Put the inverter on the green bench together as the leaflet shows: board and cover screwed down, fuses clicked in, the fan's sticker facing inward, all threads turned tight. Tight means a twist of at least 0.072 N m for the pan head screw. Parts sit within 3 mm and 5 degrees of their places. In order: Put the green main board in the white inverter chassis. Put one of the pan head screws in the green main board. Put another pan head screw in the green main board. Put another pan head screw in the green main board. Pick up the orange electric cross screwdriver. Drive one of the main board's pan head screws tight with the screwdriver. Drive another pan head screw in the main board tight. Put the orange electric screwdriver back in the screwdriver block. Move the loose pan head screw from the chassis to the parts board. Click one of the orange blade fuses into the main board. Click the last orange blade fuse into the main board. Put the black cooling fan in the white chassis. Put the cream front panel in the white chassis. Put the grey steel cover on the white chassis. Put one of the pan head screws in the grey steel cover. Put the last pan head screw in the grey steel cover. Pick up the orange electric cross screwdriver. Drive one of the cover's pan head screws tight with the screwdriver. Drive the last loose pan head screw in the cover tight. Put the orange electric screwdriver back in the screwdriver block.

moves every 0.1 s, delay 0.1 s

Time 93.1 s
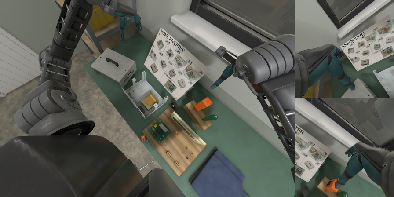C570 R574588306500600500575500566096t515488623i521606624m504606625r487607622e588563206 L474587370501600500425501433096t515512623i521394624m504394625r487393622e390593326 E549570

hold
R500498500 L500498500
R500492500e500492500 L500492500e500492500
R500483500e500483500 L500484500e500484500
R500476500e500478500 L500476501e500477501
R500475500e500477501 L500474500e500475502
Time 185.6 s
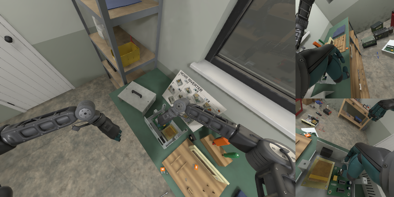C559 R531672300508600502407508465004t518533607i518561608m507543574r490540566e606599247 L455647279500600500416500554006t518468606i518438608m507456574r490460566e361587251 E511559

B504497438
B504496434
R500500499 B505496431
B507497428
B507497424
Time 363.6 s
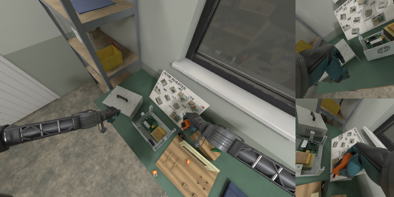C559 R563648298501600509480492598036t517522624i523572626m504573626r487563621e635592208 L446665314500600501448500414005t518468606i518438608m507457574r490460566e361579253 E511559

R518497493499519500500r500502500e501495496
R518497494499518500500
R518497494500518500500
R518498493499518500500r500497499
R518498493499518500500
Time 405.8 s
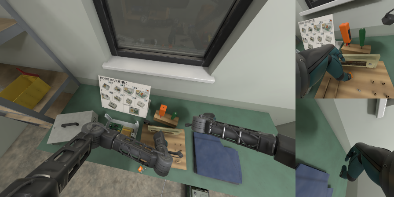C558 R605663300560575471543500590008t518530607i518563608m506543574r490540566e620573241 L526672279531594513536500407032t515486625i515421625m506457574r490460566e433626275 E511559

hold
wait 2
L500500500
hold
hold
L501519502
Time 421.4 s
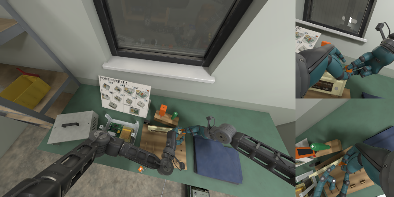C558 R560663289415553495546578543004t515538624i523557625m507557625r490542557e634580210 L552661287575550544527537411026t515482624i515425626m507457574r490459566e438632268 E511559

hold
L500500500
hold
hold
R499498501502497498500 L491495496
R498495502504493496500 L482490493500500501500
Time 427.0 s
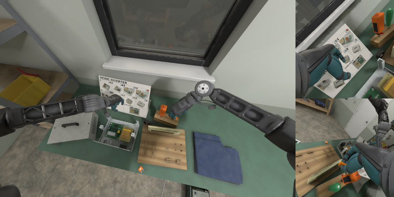C558 R541637305498600499408497461004t515538624i523557625m507557625r490543556e615575248 L452647326500600500448500414026t515482624i515425626m507457574r490459566e365570262 E511559

hold
hold
B500500505
B500500514
R499500500 B500500525
B500500535
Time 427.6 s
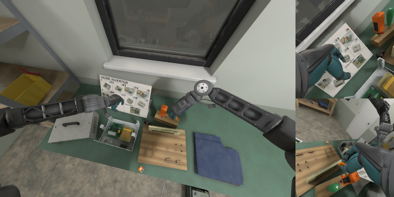C559 R543636302498600499409497458004t515538624i523557625m507557625r490543556e616574246 L454646322500600500449500414026t515482624i515425626m507457574r490459566e367569257 E511559

B500500545
B500500553
B500500560
B500500567
B500500573
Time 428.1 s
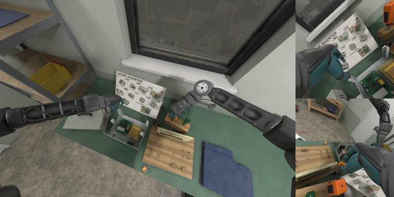C560 R540638306498600499410497456004t515538624i523557625m507557625r490543556e615575252 L451648324500600500451500413026t515482624i515425626m507457574r490459566e365571257 E511559

L500500500 B500500577
B500500580
B500500581
B500500582
B500500581
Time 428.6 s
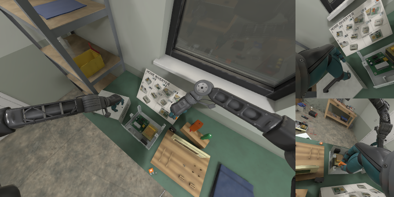C559 R537637305498600498410497456004t515538624i523557625m507557625r490543556e612574251 L447647323500600500451500413026t515482624i515425626m507457574r490459566e362570256 E511559

B499500578
B499500574
B500500569
B501500563
B500500555
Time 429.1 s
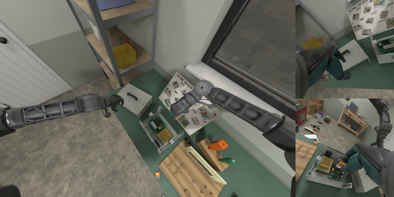C558 R535633307498600498410497457004t515538624i523557625m507557625r490543556e609571252 L446644325500600500450500413026t515482624i515425626m507457574r490459566e360566259 E511559

Rt501520492i499490496m498487493 B500500547
B500500538
B500500529
Ri499491496m499488494 B500500518
B500500508
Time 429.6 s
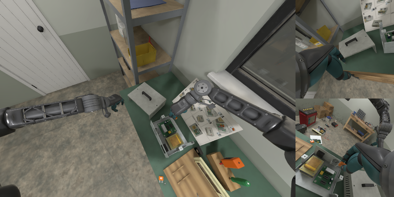C559 R540638304498600499410497456004t515538624i523557625m506556625r490543556e615576249 L451649322500600500451500413026t515482624i515425626m507457574r490459566e365571255 E511559

hold
hold
Ri498491497m500489495
hold
hold
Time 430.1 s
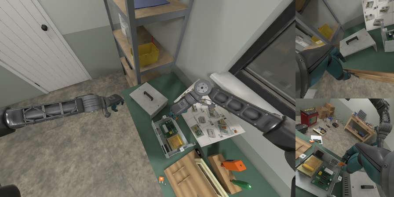C559 R541638303498600499410498457004t515538624i524557625m505556625r490543556e616576248 L452649322500600500450500413026t515482624i515425626m507457574r490459566e366571256 E511559

R501511500
R501523499
R501535498
R502542499e496516501
R503546499e495517501
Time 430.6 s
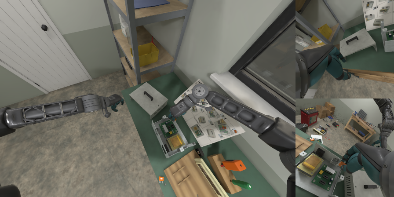C559 R542647303498600499410497457004t515538624i524557625m505557625r490543556e615580248 L452649322500600500450500413026t515482624i515425626m507457574r490459566e366571256 E511559

R503546499501501500500e495519500
R502547498e493521501
R503545498e492521501
R502537499e492518502
R502528499e494513501
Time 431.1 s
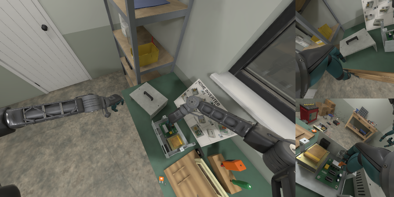C559 R542669301498600499408498460004t515538624i524557625m505557625r490543556e609588246 L452646324500600500448500415026t515482624i515425626m507457574r490459566e364568260 E511559

R501515499
R500505500
hold
hold
Rt500519492i498490496
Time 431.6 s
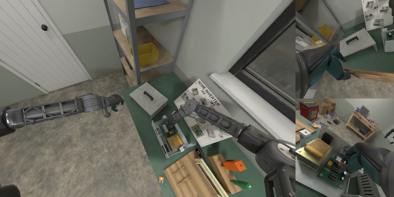C559 R544679302498600499409498458004t515538624i524557625m505557625r490543556e609594249 L452649322500600500450500413026t515482624i515425626m507457574r490459566e366571256 E511559

hold
hold
R500506500500501499500
R499512499
R499514499
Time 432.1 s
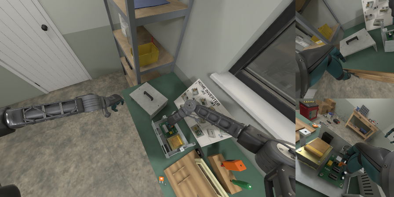C559 R544681302499600499409499458004t514538624i524557625m505557625r490543556e609594249 L452649322500600500450500413026t515482624i515425626m507457574r490459566e366571256 E511559

R499511500501500500500
R500509500
R500508500
R500506500
hold
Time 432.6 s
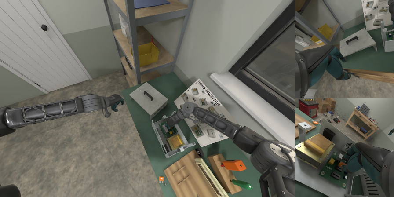C559 R543686302499600500409499458004t514538624i524557625m505557625r490543556e608598249 L452649322500600500450500413026t515482624i515425626m507457574r490459566e366571256 E511559

hold
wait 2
R500501500
R500502500499501501500
R500503500
R500503500
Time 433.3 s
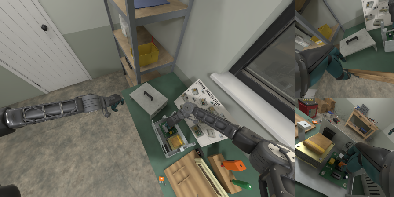C559 R543687302498600499409498459004t514538624i524557625m505557625r490543556e607598249 L452649322500600500450500413026t515482624i515425626m507457574r490459566e366571256 E511559

R500503500
hold
R500502500t501519493i498489496m501488494
R500502500
R500503500
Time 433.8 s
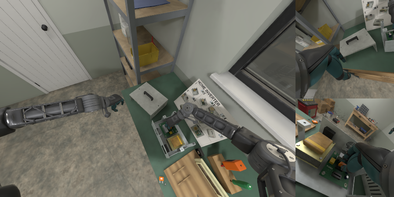C559 R543688302498600499409498459004t514538624i524556625m506557625r490543556e607599249 L452649322500600500450500413026t515482624i515425626m507457574r490459566e366571256 E511559

hold
R500502500t502521492i497492497
R500503500
R500503500
R500503500
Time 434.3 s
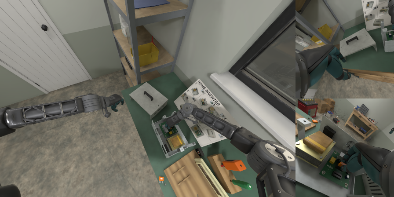C559 R543689302498600499409498459004t515537624i523556625m508556625r490543556e606600249 L452649322500600500450500413026t515482624i515425626m507457574r490459566e366571256 E511559

R500504499t502520492i498490496
R500500500
hold
R500499500
hold
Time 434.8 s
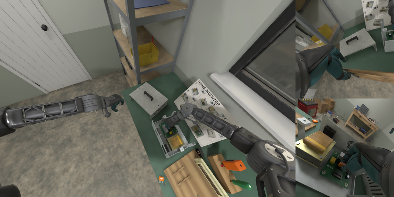C559 R544690302498600499409498459004t515537624i523556625m508556625r490543556e606600249 L452649322500600500450500413026t515482624i515425626m507457574r490459566e366571256 E511559

hold
hold
R500497500
R500495500
R500493500
R500495500
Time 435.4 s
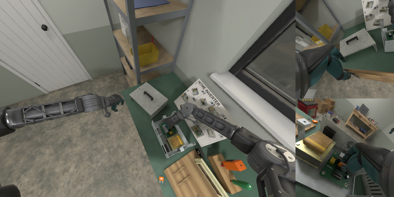C559 R543689302498600499409498459004t515537624i523556625m508556625r490543556e607600249 L452649322500600500450500413026t515482624i515425626m507457574r490459566e366571256 E511559

R500497500
hold
Rt503520492i498491496m498488493
hold
hold
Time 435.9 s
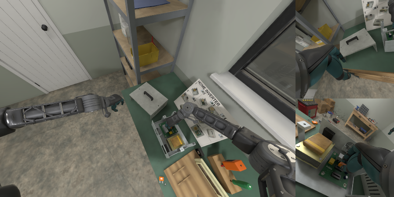C559 R543687302498600499409498459004t515537624i523556625m508556625r490543556e607599249 L452649322500600500450500413026t515482624i515425626m507457574r490459566e366571256 E511559

hold
R498501499501501499500
R498502499501501498500
R499502499
R499502500
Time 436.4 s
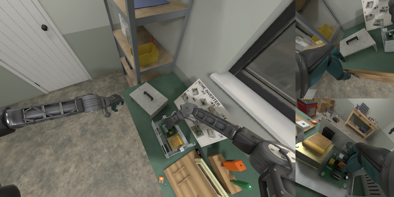C559 R543688302499600500408499460004t516537624i523556625m507556624r490543556e607599249 L452649322500600500450500413026t515482624i515425626m507457574r490459566e366571256 E511559

R500503500
R500503500
R500502500
R500502500
R500503500
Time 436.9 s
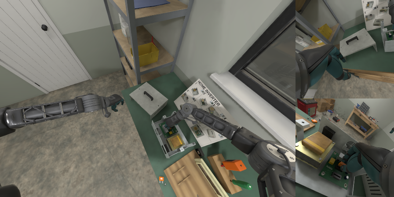C559 R543689302500600500408500460004t516537624i523556625m507556624r490543556e607599249 L452649322500600500450500413026t515482624i515425626m507457574r490459566e366571256 E511559

R500504499
R500500500
hold
Rt501521492i499490496m498490495
hold
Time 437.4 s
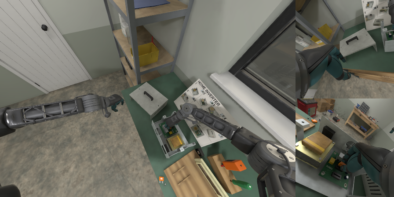C559 R543689302500600500408500460004t516537624i523556625m507555624r490543556e607600249 L452649322500600500450500413026t515482624i515425626m507457574r490459566e366571256 E511559

hold
hold
R500499499
R500497499
R500496500
